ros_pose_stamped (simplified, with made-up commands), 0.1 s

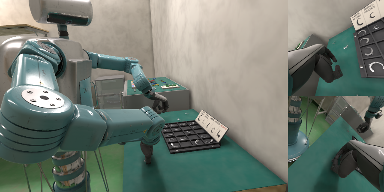R 376 -221 -4, 0 1 -100, 11 99 1, 0, tips 18 39 106, 19 52 107, 6 44 71. L 495 129 42, 0 0 -100, -86 -51 0, 5, tips 18 -32 107, 18 -62 108, 6 -43 74. Base. Camera 338 -770 372, 7 97 -23, 99 -10 -8
right_pose: {position: {x: 0.3759, y: -0.2206, z: -0.0043}, orientation: {x: -0.057, y: -0.998, z: -0.003, w: 0.001}}
right_gripper: {position: 0.0000}
right_thumb: {thumb_x: 0.0176, thumb_y: 0.0386, thumb_z: 0.1060}
right_index: {index_x: 0.0191, index_y: 0.0523, index_z: 0.1074}
right_middle: {middle_x: 0.0063, middle_y: 0.0435, middle_z: 0.0709}
left_pose: {position: {x: 0.4948, y: 0.1295, z: 0.0423}, orientation: {x: -0.870, y: 0.494, z: 0.000, w: 0.000}}
left_gripper: {position: 0.0052}
left_thumb: {thumb_x: 0.0177, thumb_y: -0.0323, thumb_z: 0.1066}
left_index: {index_x: 0.0183, index_y: -0.0616, index_z: 0.1079}
left_middle: {middle_x: 0.0063, middle_y: -0.0432, middle_z: 0.0741}
base: {forward: 0.0000, left: 0.0000, turn_left: 0.000}

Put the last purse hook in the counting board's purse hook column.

right_pose: {position: {x: 0.3759, y: -0.2214, z: 0.0012}, orientation: {x: -0.057, y: -0.998, z: -0.002, w: 0.001}}
right_gripper: {position: 0.0006}
right_thumb: {thumb_x: 0.0176, thumb_y: 0.0409, thumb_z: 0.1047}
right_index: {index_x: 0.0190, index_y: 0.0501, index_z: 0.1065}
right_middle: {middle_x: 0.0063, middle_y: 0.0435, middle_z: 0.0684}
left_pose: {position: {x: 0.4830, y: 0.1681, z: 0.0410}, orientation: {x: -0.823, y: 0.568, z: 0.000, w: 0.000}}
left_thumb: {thumb_x: 0.0179, thumb_y: -0.0323, thumb_z: 0.1067}
left_middle: {middle_x: 0.0063, middle_y: -0.0435, middle_z: 0.0734}
base: {forward: 0.0000, left: 0.0002, turn_left: 0.000}
